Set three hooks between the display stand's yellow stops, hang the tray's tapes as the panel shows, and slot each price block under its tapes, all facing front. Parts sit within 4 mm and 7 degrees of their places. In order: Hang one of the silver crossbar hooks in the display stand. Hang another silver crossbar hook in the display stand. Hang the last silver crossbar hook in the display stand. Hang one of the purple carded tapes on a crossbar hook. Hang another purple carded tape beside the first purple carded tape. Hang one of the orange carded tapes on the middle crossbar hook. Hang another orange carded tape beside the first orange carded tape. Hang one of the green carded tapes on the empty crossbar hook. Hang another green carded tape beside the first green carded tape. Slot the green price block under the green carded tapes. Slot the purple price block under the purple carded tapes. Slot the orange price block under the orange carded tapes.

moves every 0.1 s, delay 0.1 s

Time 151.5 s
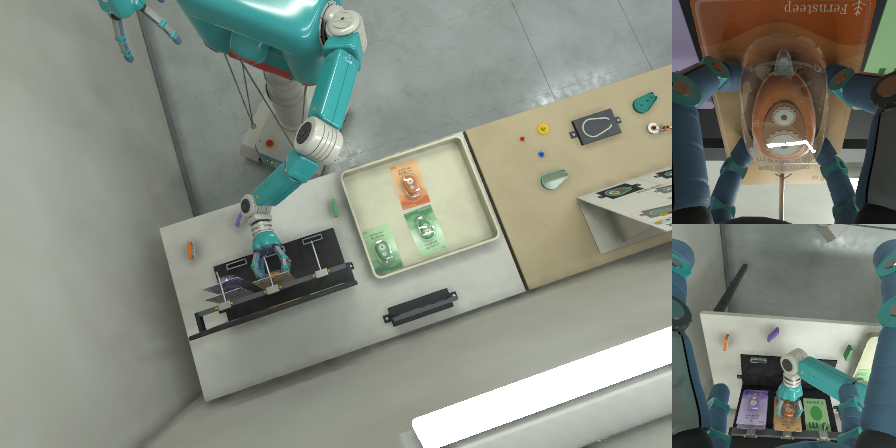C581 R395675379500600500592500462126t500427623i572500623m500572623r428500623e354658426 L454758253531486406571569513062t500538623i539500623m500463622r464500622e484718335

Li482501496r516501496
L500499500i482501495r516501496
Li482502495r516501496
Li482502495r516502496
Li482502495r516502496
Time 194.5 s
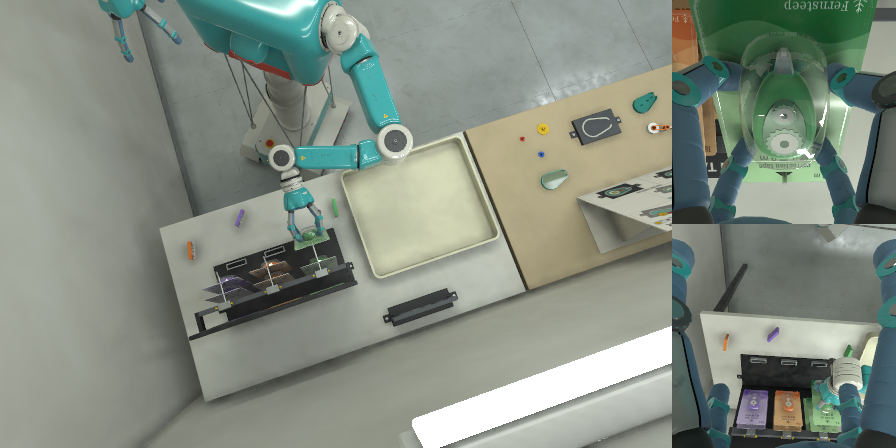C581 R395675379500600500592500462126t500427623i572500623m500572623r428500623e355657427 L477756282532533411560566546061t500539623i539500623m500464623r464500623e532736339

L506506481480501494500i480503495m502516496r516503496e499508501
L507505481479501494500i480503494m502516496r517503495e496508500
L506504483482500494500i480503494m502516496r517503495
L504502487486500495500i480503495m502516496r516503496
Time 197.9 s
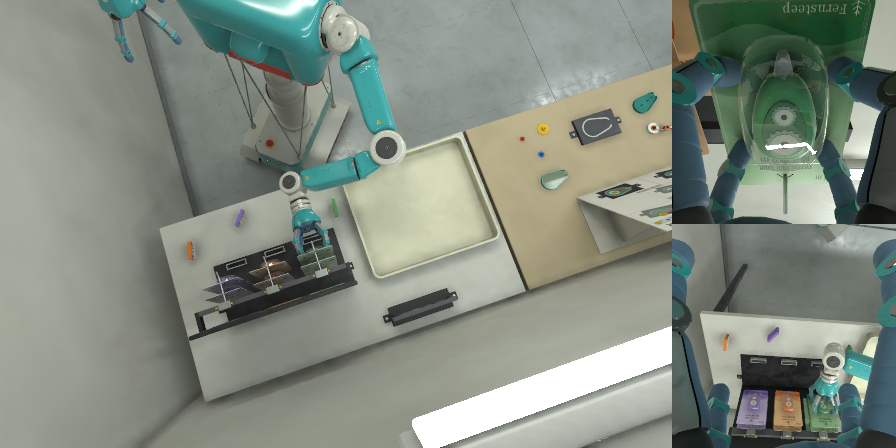C581 R395675379500600500592500462126t500427623i572500623m500572623r428500623e355657427 L481759269532486406571569513074t500545623i544500623m500457623r457500623e530743339

hold
Li502500500r498500500
Lm500499500
hold
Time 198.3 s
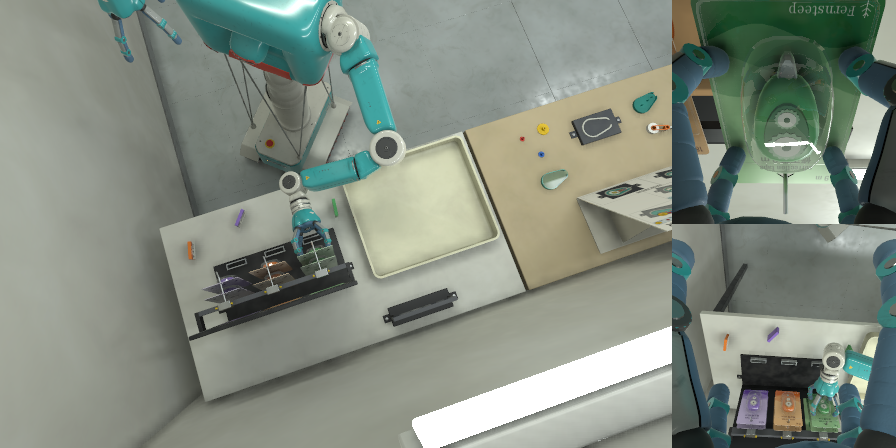C581 R395675379500600500592500462126t500427623i572500623m500572623r428500623e355657427 L481759269532486406571569513089t500551623i551500623m500449623r448500623e530743339

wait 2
L500499503
L500499505501499500500
L499499509
L496498514
L493499521
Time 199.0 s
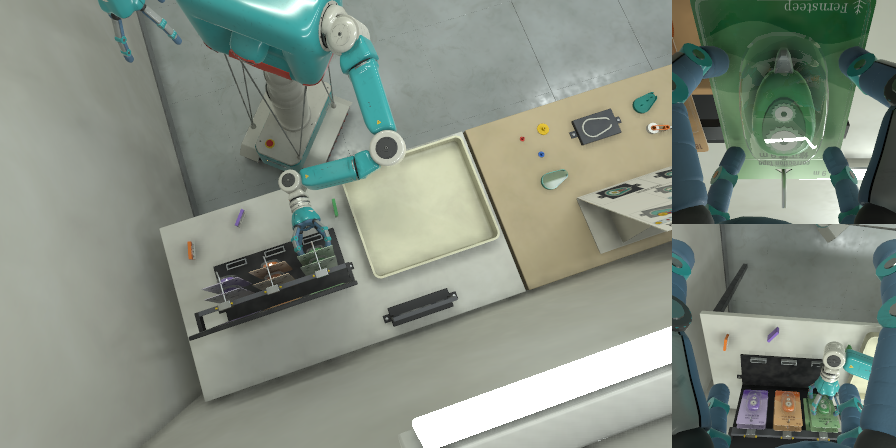C581 R395675379500600500592500462126t500427623i572500623m500572623r428500623e355657427 L481759271533487406571569515089t500551623i551500623m500449623r448500623e530743339

L492499526
L494499524501501499500
L498500519504501499500
L504502513508503498500
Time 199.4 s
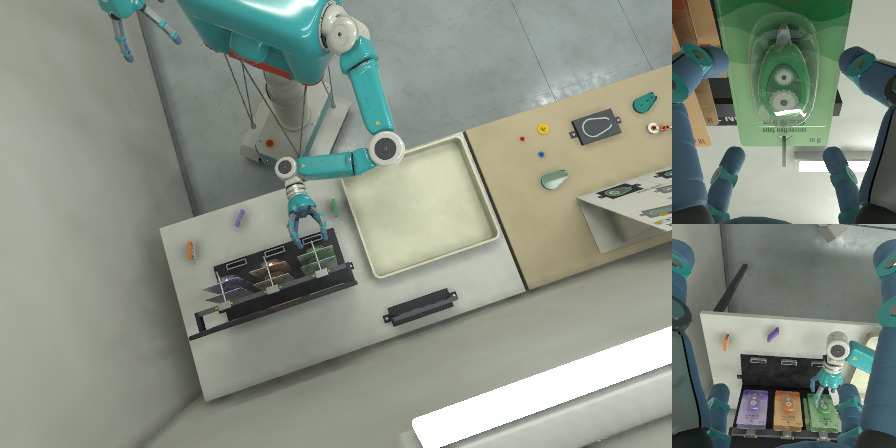C581 R395675379500600500592500462126t500427623i572500623m500572623r428500623e355657427 L477759281532487406571569515089t500551623i551500623m500449623r448500623e530745339

L510503509513505496500e518486505
L518506510517507495500
L524509513520509495500
L530512517523510495500
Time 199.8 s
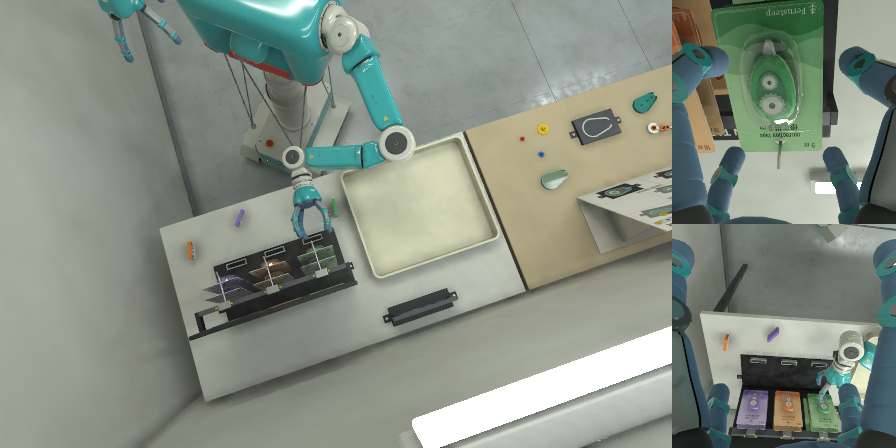C581 R395675379500600500592500462126t500427623i572500623m500572623r428500623e355657427 L481762286525504403576561522089t500551623i551500623m500449623r448500623e538739342

L534514520524511495500
L535515523524512495500
L534515526525511495500
L533515530526510496500
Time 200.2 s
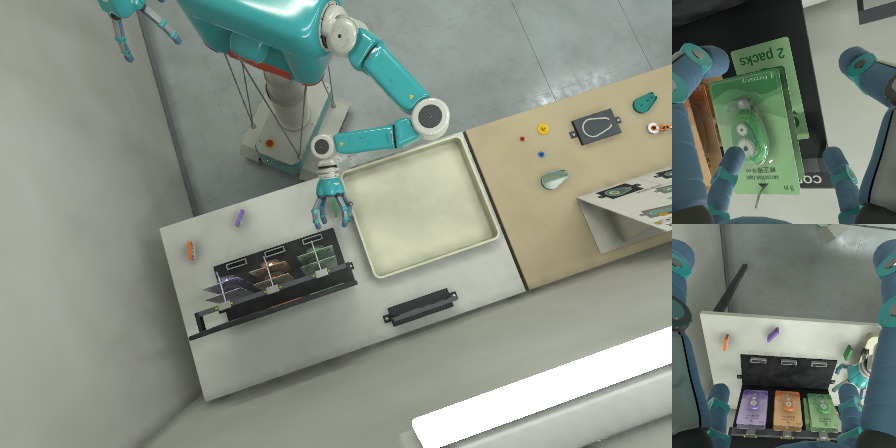C581 R395675379500600500592500462126t500427623i572500623m500572623r428500623e355657427 L495769294510537408584546528089t500551623i551500623m500449623r448500623e558726355

L530514532526509497500
L527514535526507498500
L524515538526506499500
L522517541526505500500
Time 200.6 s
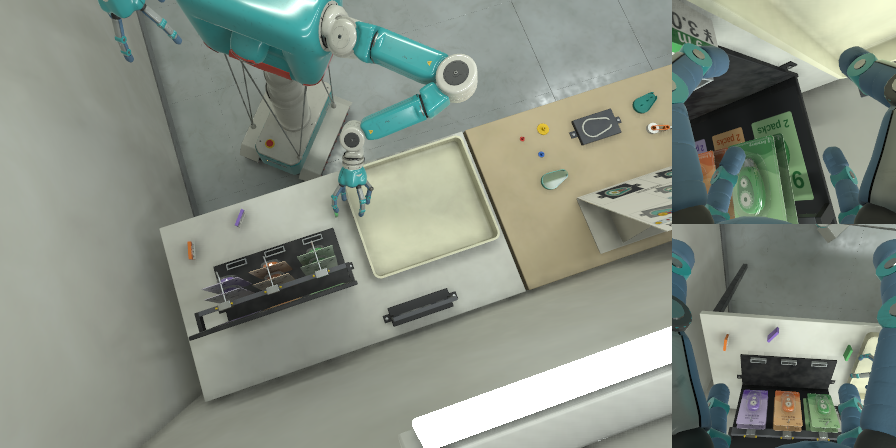C581 R395675379500600500592500462126t500427623i572500623m500572623r428500623e355657427 L509777309502570429590530531089t500551623i551500623m500449623r448500623e569710373

L521520544526505501500
L521522546524504503500
L520524547523503504500
L519527547521503503500e502492516
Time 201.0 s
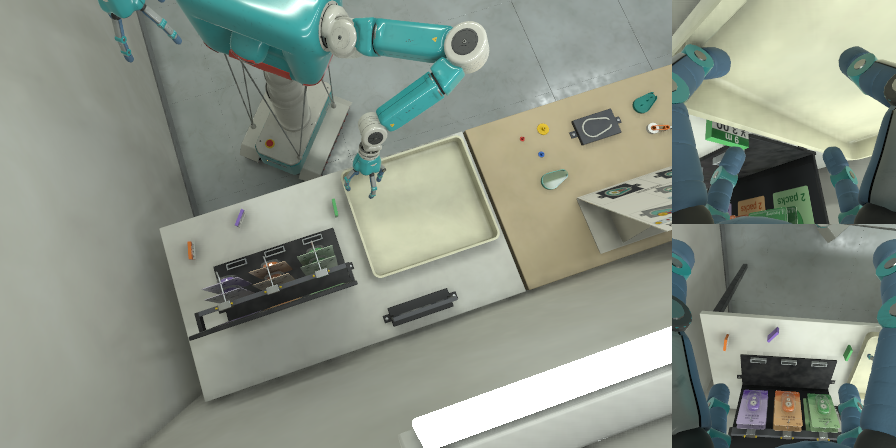C581 R395675379500600500592500462126t500427623i572500623m500572623r428500623e355657427 L518786329496591460592520534089t500551623i549500623m500449623r448500623e572700387

L522532545518503502500i508500500e502497512
L523536541514503501500i515500501
L520535531509503500500i513500501
R500499499 L500499499500500501500t500500501i504500500m500502500r502500500
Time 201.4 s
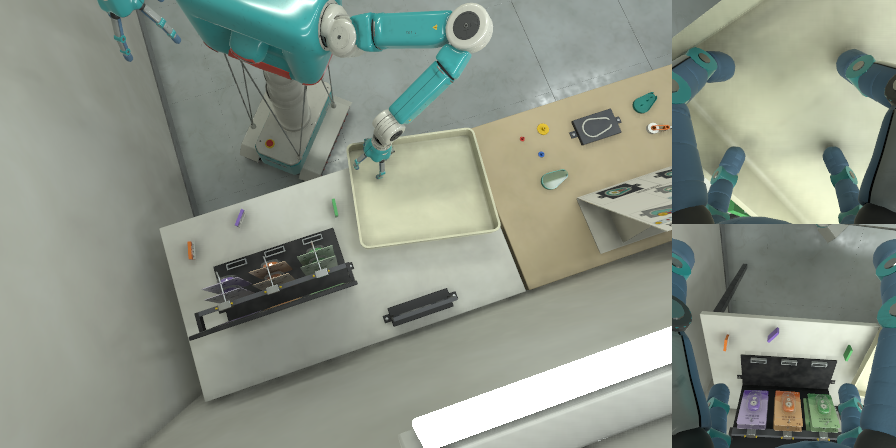C581 R395675380500600500592500462126t500427623i572500623m500572623r428500623e355657427 L524794347489598486592515536088t500550622i549500623m500449623r448500623e572697394

hold
R501499501 Li500500499
Li498500500
R500499500 Li498500500
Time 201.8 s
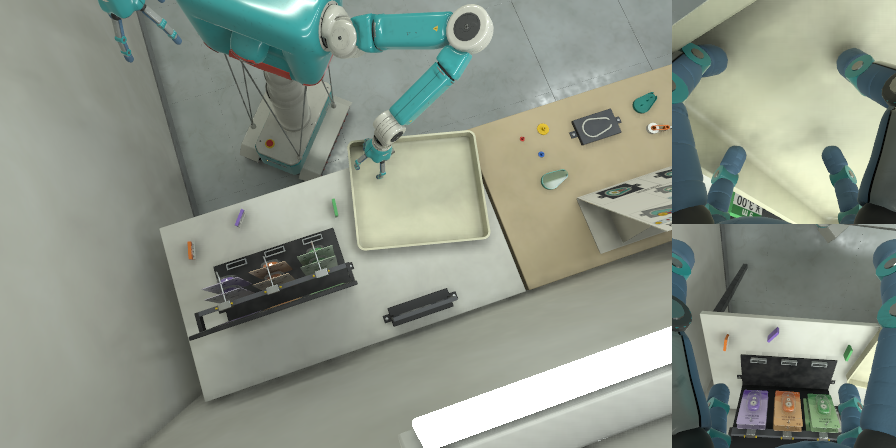C581 R395675379500600500592500462126t500427623i572500623m500572623r428500623e355657427 L524794346488598486592516536086t500550623i552500623m500450623r450500623e572697394

L500499499500500500500t500499500i497500500m500503500r503500500
L501499496501499499500i499500500m500500501r501500500
L502498491503497498500i499500500m500499500r499500500
L504497484505495496500m500499500r499500500
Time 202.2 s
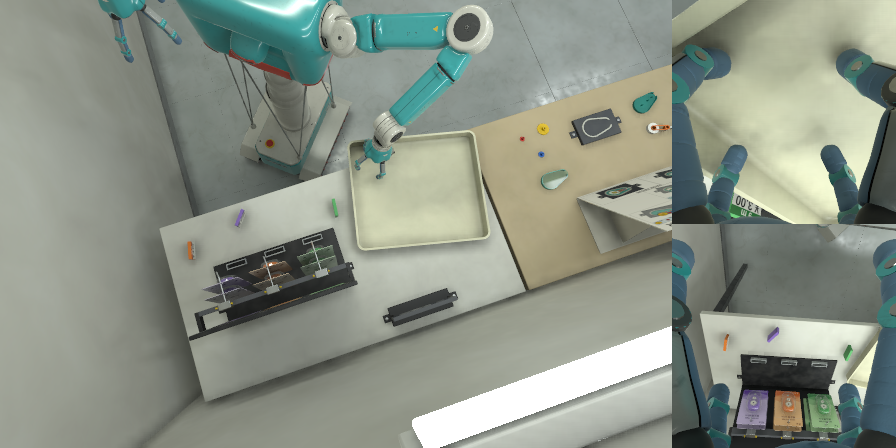C581 R395675379500600500592500462126t500427623i572500623m500572623r428500623e355657427 L525794346489599487592515537085t500549623i550500623m500451623r451500623e572698393

L505497479507494495500
L505497477508492495500t500501500
L505497475507492495500
L505498472504492497500
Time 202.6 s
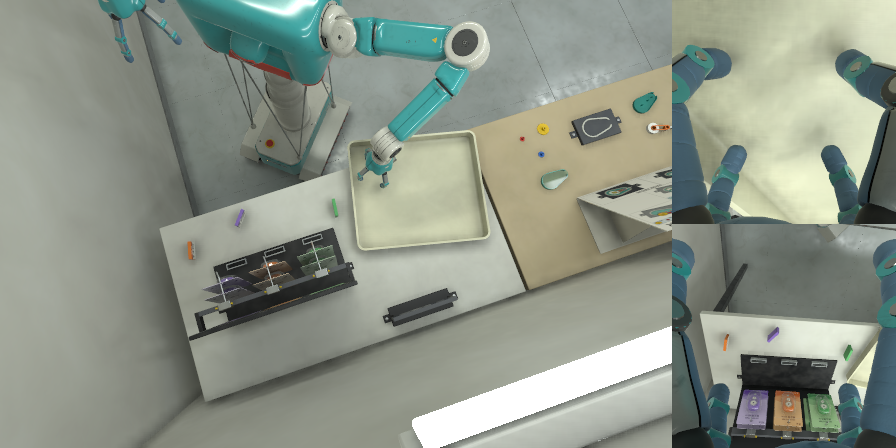C581 R395675379500600500592500462126t500427623i572500623m500572623r428500623e355657427 L527794337497600496588504546085t500549623i550500623m500450623r451500623e572703385

L504499469501492499500
L504499468500491500500
L505499467500491500500
L504499466499492500500
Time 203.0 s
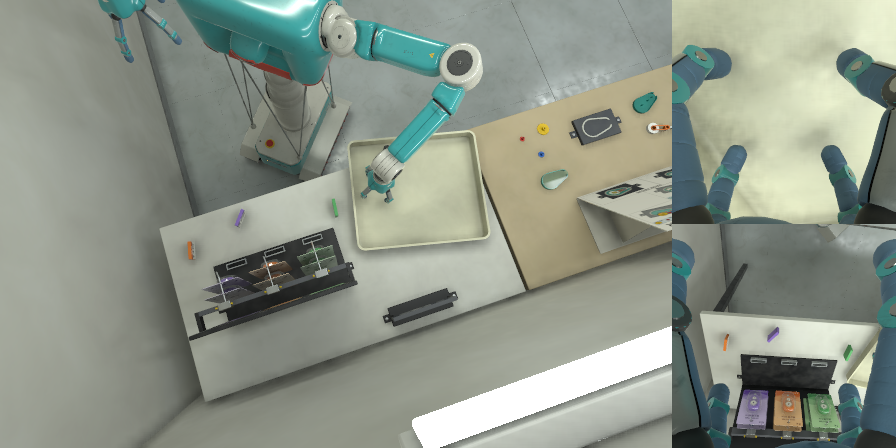C581 R395675379500600500592500462126t500427623i572500623m500572623r428500623e355657427 L529793324500600500582500557086t500550623i550500623m500450623r451500623e570708376

L504499467499492500500
L505500467500491500500
L505500467500491500500
L504499467500492500500
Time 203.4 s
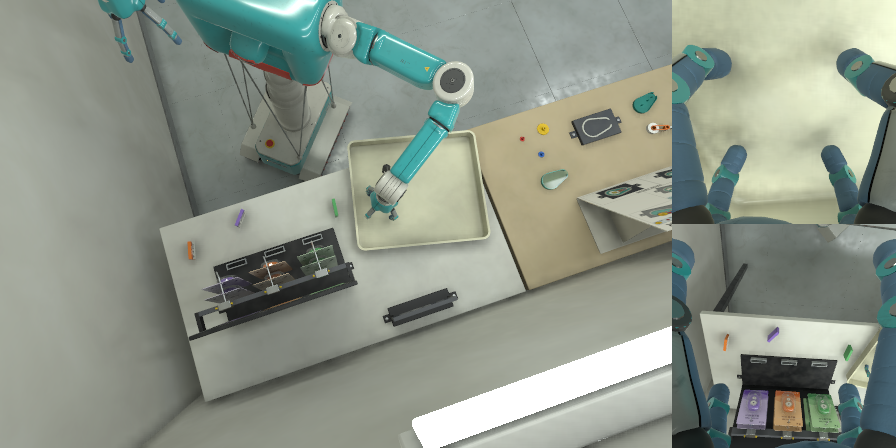C581 R395675379500600500592500462126t500427623i572500623m500572623r428500623e355657427 L531794309500600500574500568086t500550623i550500623m500450623r451500623e566714367

L504499469499493500500
L503499476499494500500
L503499482500496499500
L502499486
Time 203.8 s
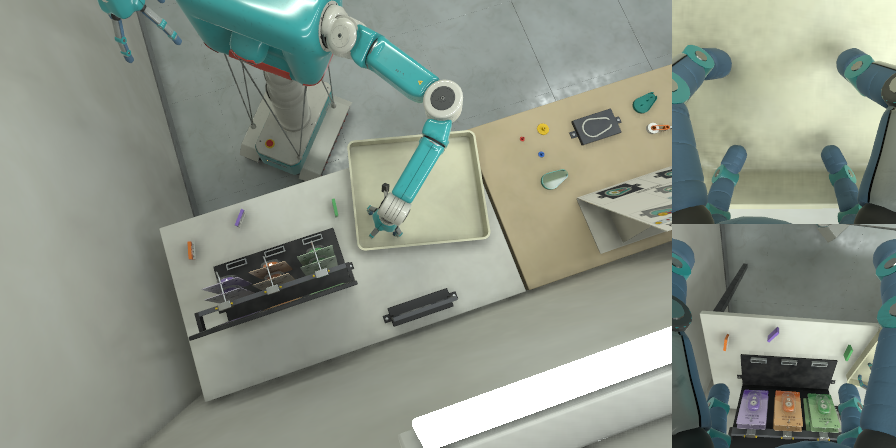C581 R395675379500600500592500462126t500427623i572500623m500572623r428500623e355657427 L532794296500600500566500575086t500550623i550500623m500450623r451500623e561720359

L502499488499499500500e493500493
L503498490499498500500e494499494
L504498490500497500500
L505499490500496500500
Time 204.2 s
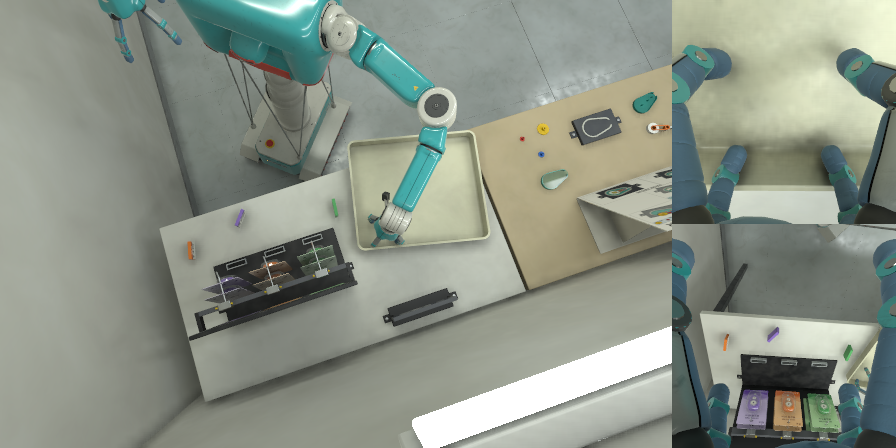C581 R395675379500600500592500462126t500427623i572500623m500572623r428500623e355657427 L533794290500600500563500577086t500550623i550500623m500451623r451500623e558721356

L505499489500496500500
L505499490500496500500m500499500
L505498490500496500500
L505498490499496500500
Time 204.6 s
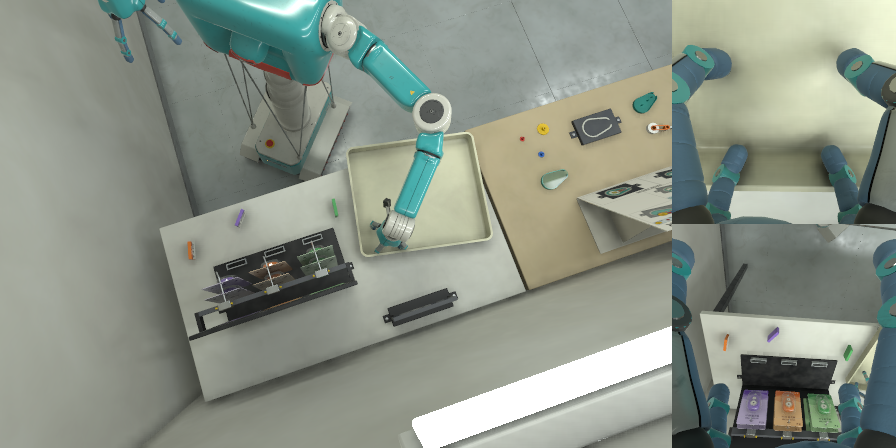C581 R395675379500600500592500462126t500427623i572500623m500572623r428500623e355657427 L535794285500600500559500581085t500550623i550500623m500451623r451500623e555723353

L505499489499496500500m500498500
L506499489500496500500
L506499490500496500500
L506499490500496500500
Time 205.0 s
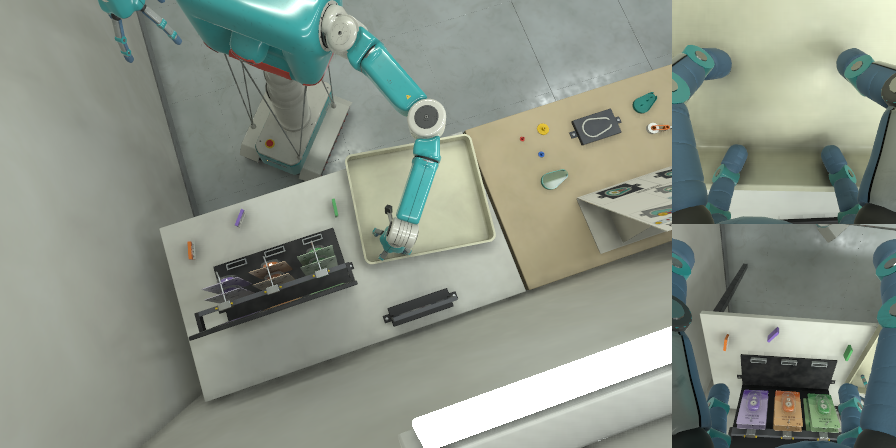C581 R395675379500600500592500462126t500427623i572500623m500572623r428500623e355657427 L538794280500600500554500584085t500550623i550500623m500451623r451500623e552725350

L506498491500496500500
L507498491500496500500m500498500
L507499490500496500500
L506499491500497500500
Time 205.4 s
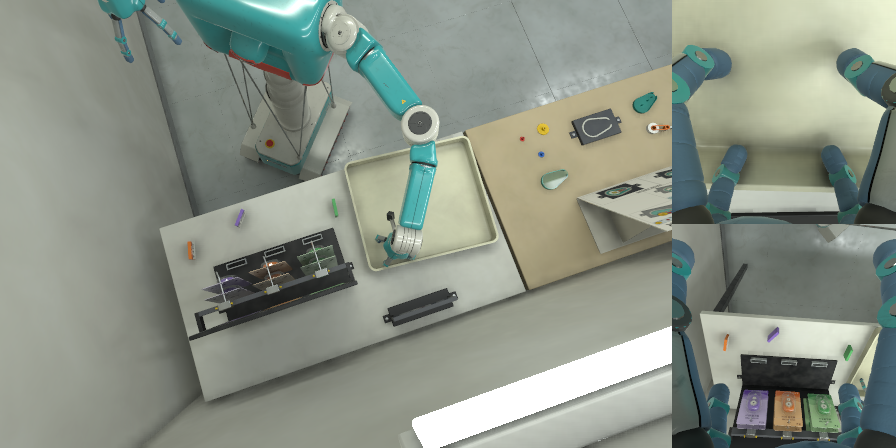C581 R395675379500600500592500462126t500427623i572500623m500572623r428500623e355657427 L540794276500600500549500587086t500550623i550500623m500451623r451500623e548727347

L504499494500498500500m500498499
L503499497
hold
hold
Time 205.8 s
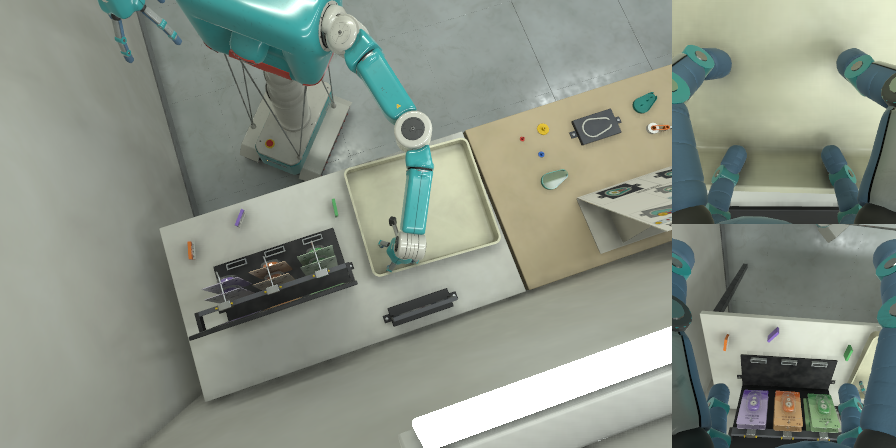C581 R395675379500600500592500462126t500427623i572500623m500572623r428500623e355657427 L542794273500600500546500589086t500550623i550500623m500450623r451500623e544729344

Lt500501500i501500500m500498500r499500500
L499498502500499500500t500502500i502500500r498500500
L499496504
L498492507t500501500
L498487510
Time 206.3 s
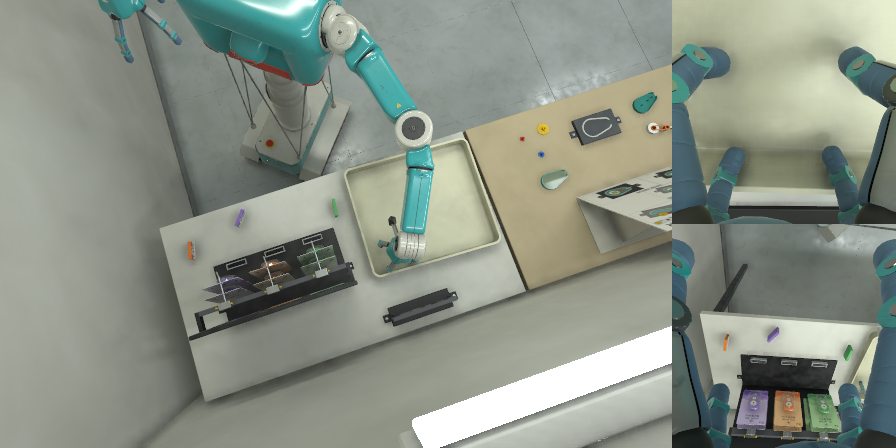C581 R395675379500600500592500462126t500427623i572500623m500572623r428500623e355657427 L542794273500600500545500589090t500551623i551500623m500448623r449500623e545728345

L498478509
L498469507
L498463506
L498462506499500500500
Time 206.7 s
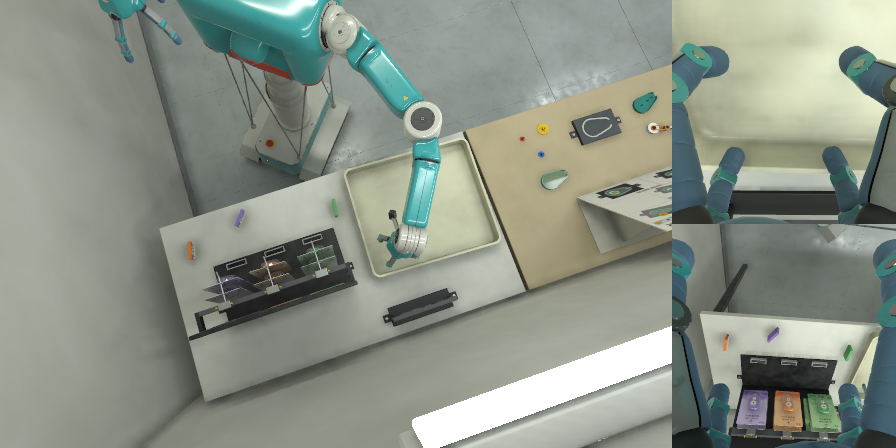C581 R395675379500600500592500462126t500427623i572500623m500572623r428500623e355657427 L541785277500600500545500589090t500552623i551500623m500448623r449500623e549723348

L493467509495500498500
L487473512491499495500
L481477514488498493500
L474480516485498492500
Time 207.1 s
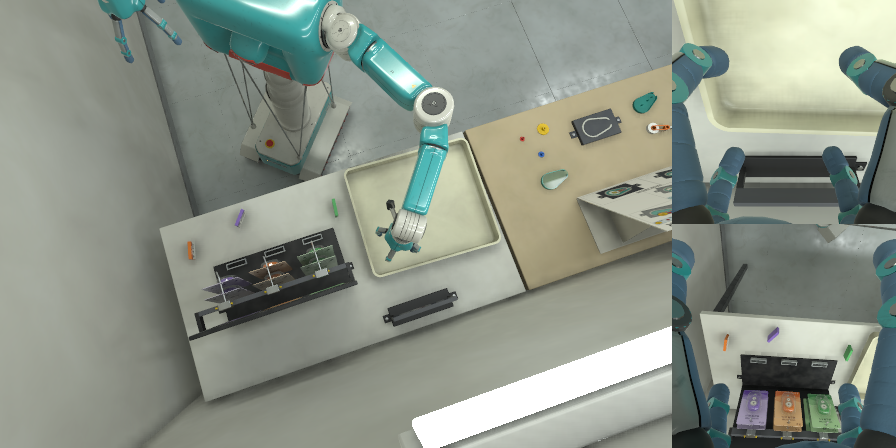C581 R395675379500600500592500462126t500427623i572500623m500572623r428500623e355657427 L538771280504600493545505589090t500552623i551500623m500448623r449500623e555716354

L466481519483498491500
L459482521482498491500e505487510
L451484521481499490500
L446486520480499489500
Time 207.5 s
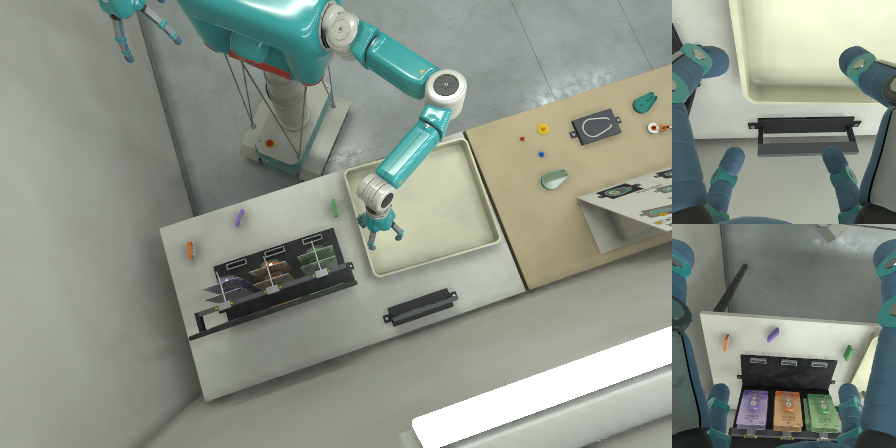C581 R395675379500600500592500462126t500427623i572500623m500572623r428500623e355657427 L524763287518593468544521587090t500552623i551500623m500448623r449500623e560710361

L442489516478500489500
L439491511476502490500
L438495505475503490500
L439498499474503491500
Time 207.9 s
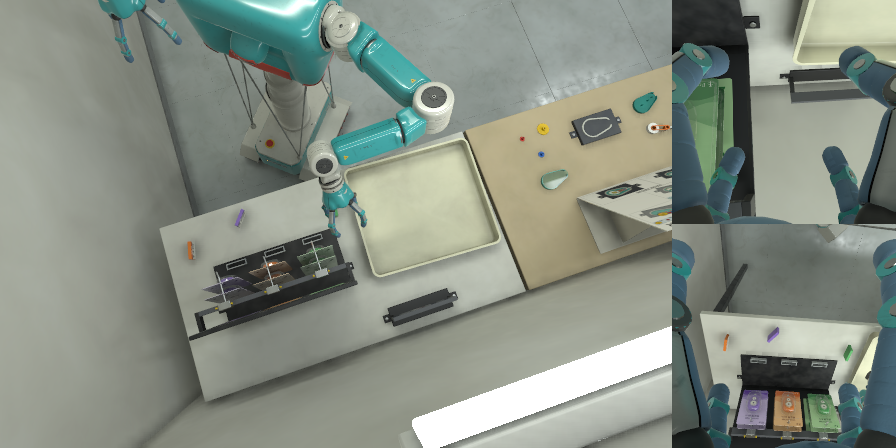C581 R395675379500600500592500462126t500427623i572500623m500572623r428500623e355657427 L499758293532572439551541576090t500552623i551500623m500448623r449500623e550712351

L440501492473504492500e442518467
Re500499500 L443503486472505493500e440518474
L445504482472505493500
L447505480472505494500
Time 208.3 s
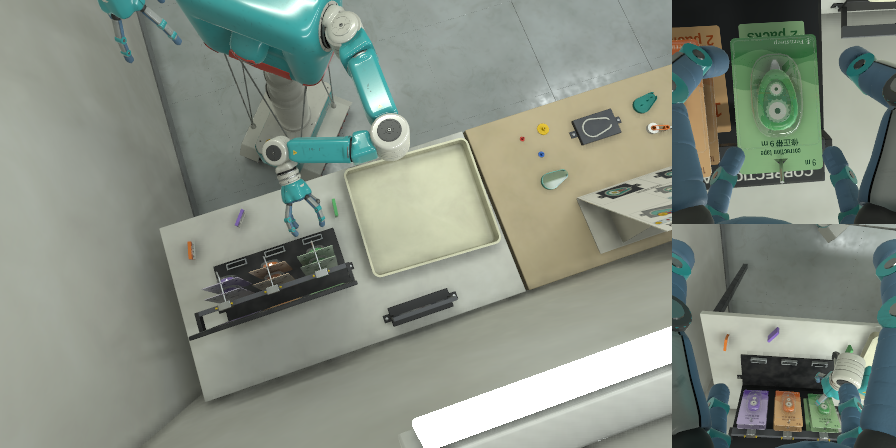C581 R395675379500600500592500462126t500427623i572500623m500572623r428500623e355657427 L473757289535537414561561551090t500552623i551500623m500448623r449500623e525720336

L453505481475504494500
L460503483479503495500
L469502487483502496500
L478501491488501497500e471509502
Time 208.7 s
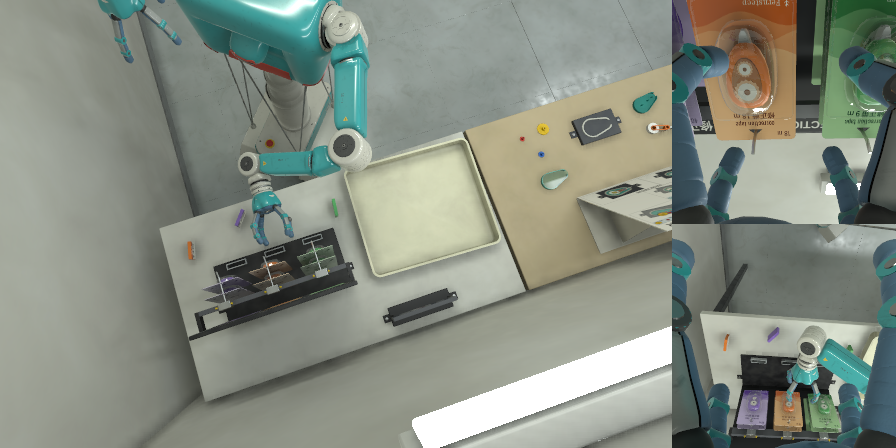C581 R395675379500600500592500462126t500427623i572500623m500572623r428500623e355657427 L451759280531500405569569522090t500552623i551500623m500448623r449500623e501730332

L488500496494501498500
hold
hold
L501498501500500500500
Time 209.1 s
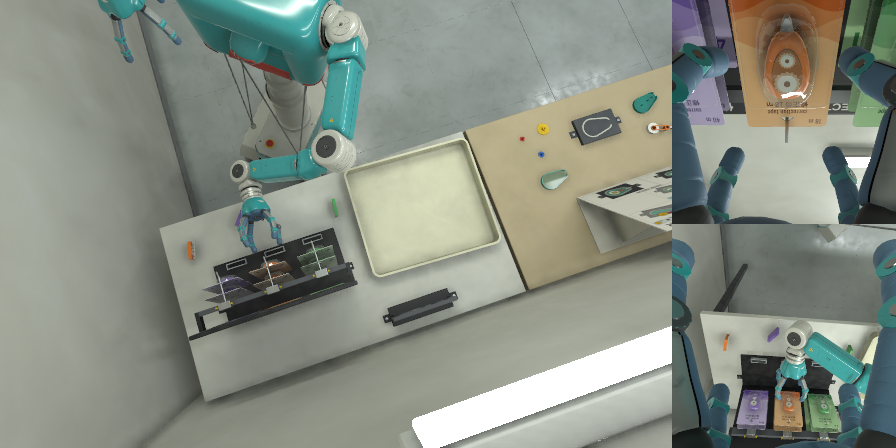C581 R395675379500600500592500462126t500427623i572500623m500572623r428500623e355657427 L445759277530487405571569513090t500552623i551500623m500448623r449500623e494732333

L501498499
L504498491
L508498482
L509499477500499501500
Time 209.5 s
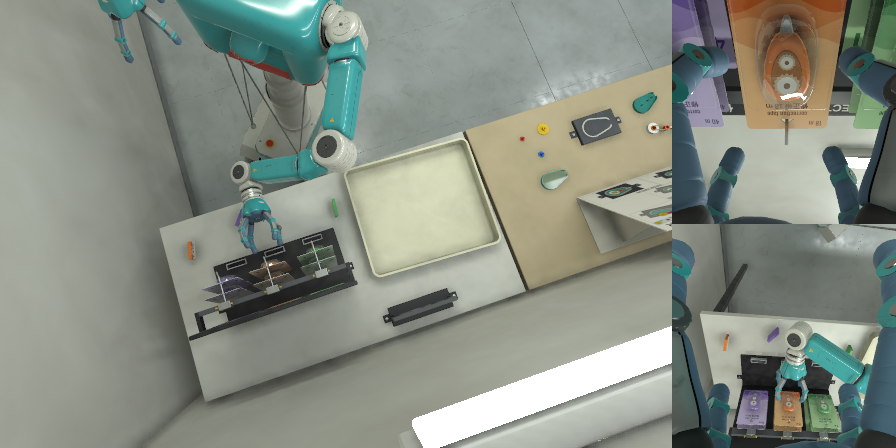C581 R395675379500600500592500462126t500427623i572500623m500572623r428500623e355657427 L446759276530487405571569513090t500552623i551500623m500448623r449500623e494732333

L509498476
L508498479
L508498481
L506498486
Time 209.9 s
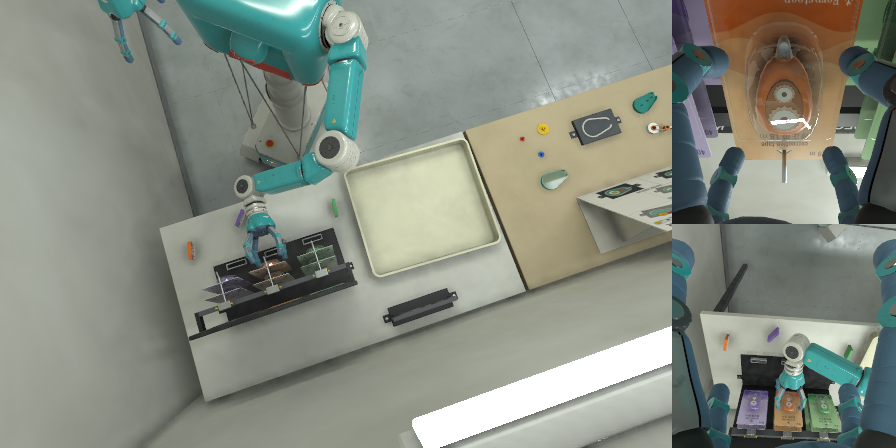C581 R395675379500600500592500462126t500427623i572500623m500572623r428500623e355657427 L449759265531488406571569514090t500552623i551500623m500448623r449500623e496733333

L503498492
hold
L500499500
hold
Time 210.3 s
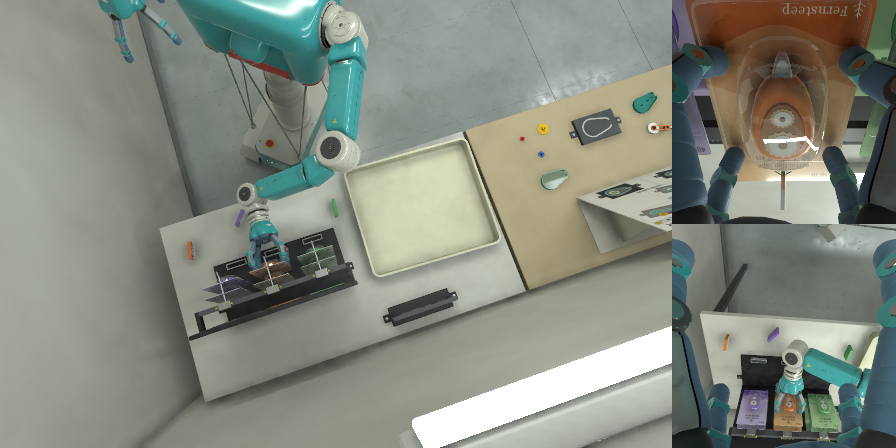C581 R395675379500600500592500462126t500427623i572500623m500572623r428500623e355657427 L451759261531488406571569514090t500552623i551500623m500448623r449500623e496733333

hold
Lt500495500i496500500m500505500r505500500
Lt500488500i488500500m500513500r512500500
Li488500500r512500500
Lt500492500i489500500m500511500r510500500
Lt500496500i495500500m500505500r505500500
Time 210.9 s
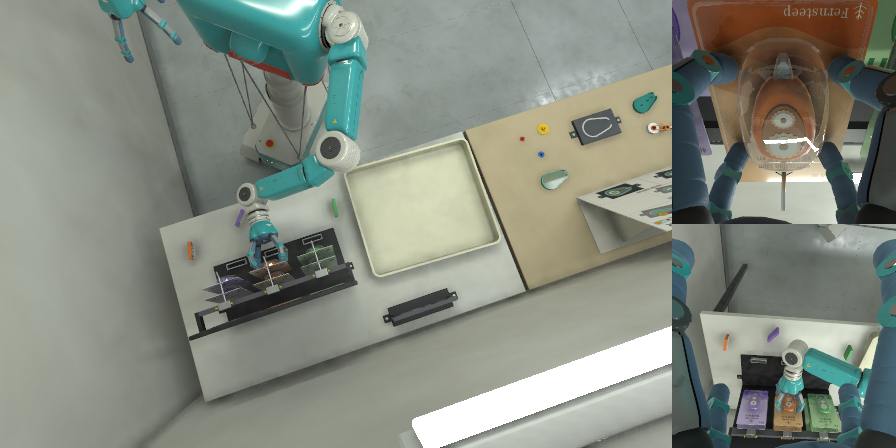C581 R395675379500600500592500462126t500427623i572500623m500572623r428500623e355657427 L451759261531488406571569514072t500542623i543500623m500457623r457500623e496733333

Li496500500m500503500r503500500
Lt500492498i489500498m500510498r511500498
Lt500487496i481500495m500518495r519500495
Lt500486496i479500494m500520495r521500494
Lr519500495
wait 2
L501498499499499499500
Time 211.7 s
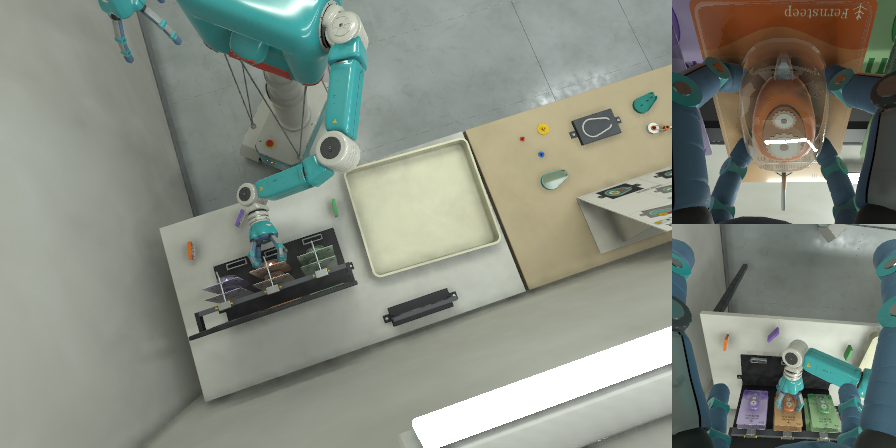C581 R395675379500600500592500462126t500427623i572500623m500572623r428500623e355657427 L451759261531488406571569514061t500538623i538500623m500463622r463500623e496733333

L502498498498499499500
L502499498498500499500
L501500499498500500500
L501499500499500500500
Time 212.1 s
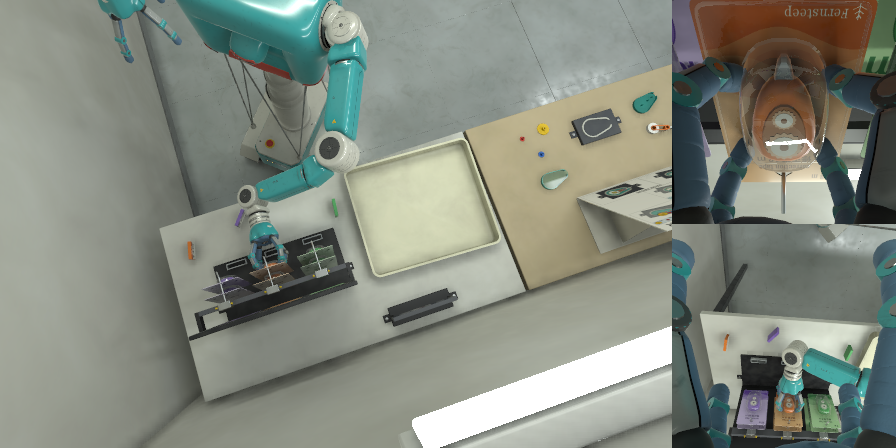C581 R395675379500600500592500462126t500427623i572500623m500572623r428500623e355657427 L451759260531485406572569513061t500538623i538500623m500463622r463500623e496734333

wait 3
Lt500494499i490500498m500510498r510500498
Lt500499500i499500500m500501500r501500500
Lt500502500i501500500m500499500r499500500
L500499501t500503500i503500500m500497500r497500500
Lt500503500i503500500m500497500r497500500
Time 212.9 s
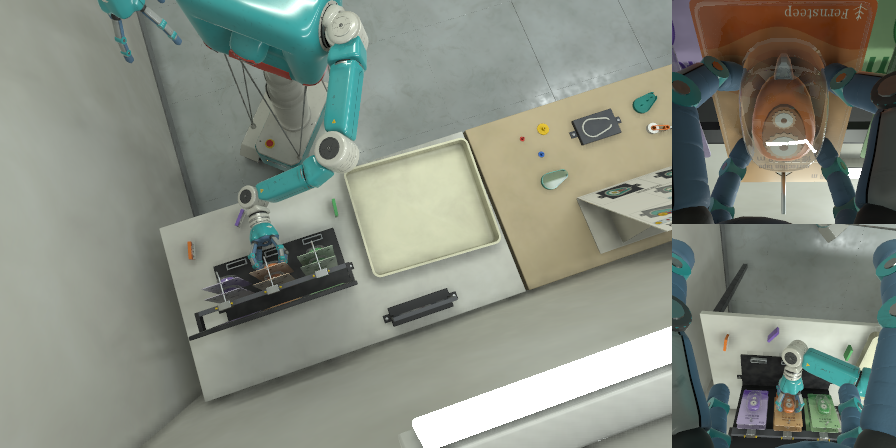C581 R395675379500600500592500462126t500427623i572500623m500572623r428500623e355657427 L451759259531485406572569512064t500539623i539500623m500461623r461500623e495734333

Lt500508500i508500500m500492500r492500500
Lt500510500i511500500m500489500r488500500
Lt500509500r490500500
Lm500494500
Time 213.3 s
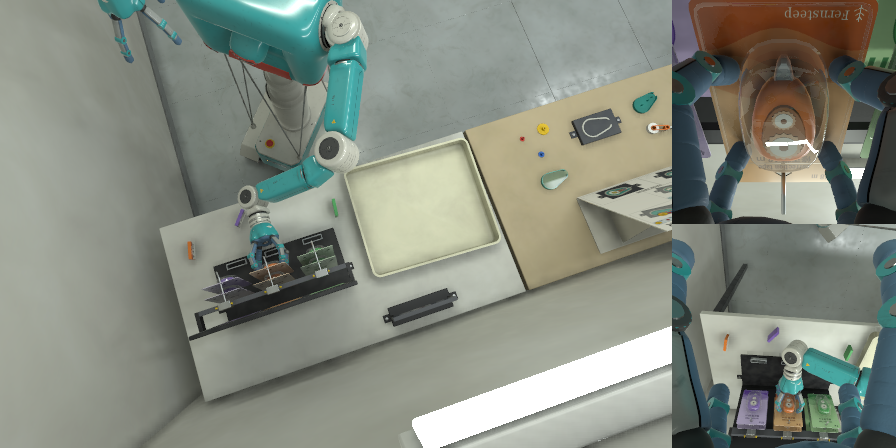C581 R395675379500600500592500462126t500427623i572500623m500572623r428500623e355657427 L451759259531485406572569512078t500547623i546500623m500455623r454500623e495734333

hold
hold
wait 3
L500498502
L499498505
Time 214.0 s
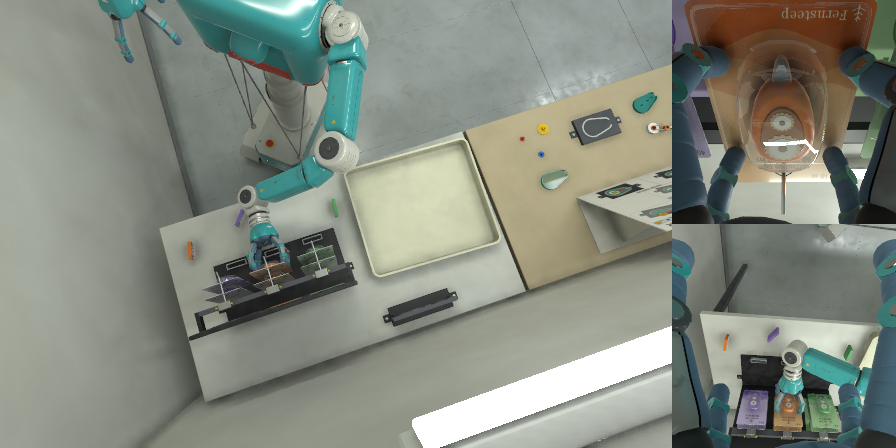C581 R395675379500600500592500462126t500427623i572500623m500572623r428500623e355657427 L451759260531485406572569512089t500551623i551500623m500449623r449500623e495734333

L497498510e498496500
L495498517
L493498524
L493498528
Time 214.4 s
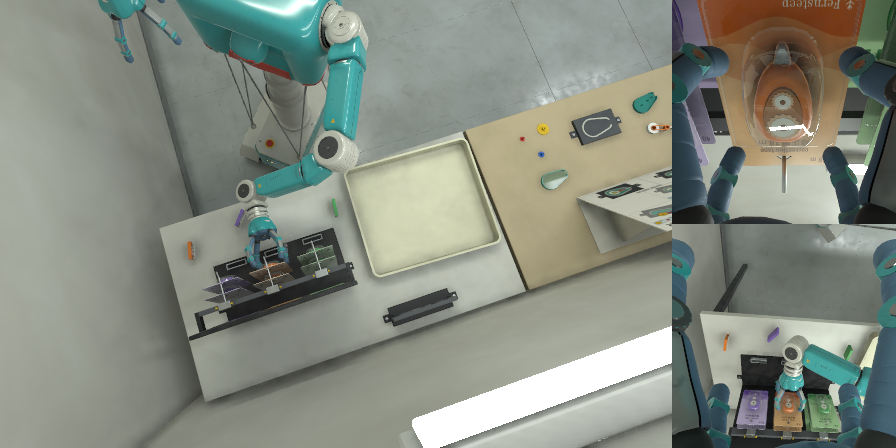C581 R395675379500600500592500462126t500427623i572500623m500572623r428500623e355657427 L450759265531485406572569513089t500551623i551500623m500449623r449500623e495733333

L497496526502500500500
L503492521504501500500
L516485517506501501500
L528479516508502501500e536475499
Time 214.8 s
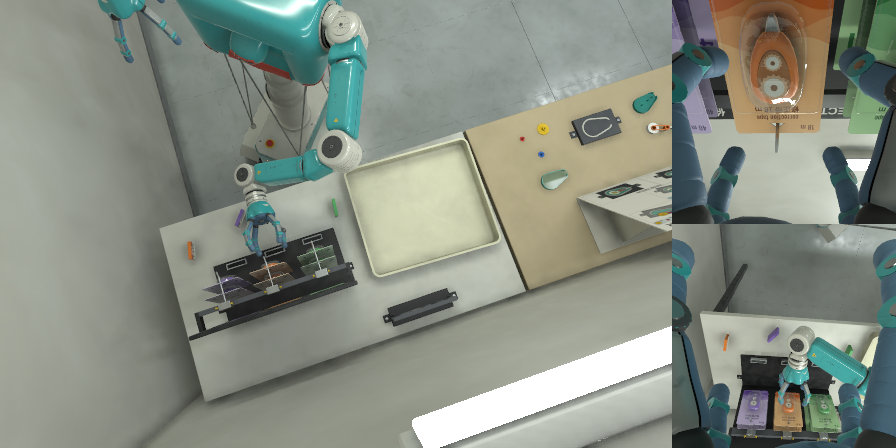C581 R395675379500600500592500462126t500427623i572500623m500572623r428500623e355657427 L449758275530489405572568515089t500551623i551500623m500449623r449500623e497731332

L538472517511504501500e551466504
Re499499500 L544469518513505501500
L545468517515506500500
L541473515516507499500
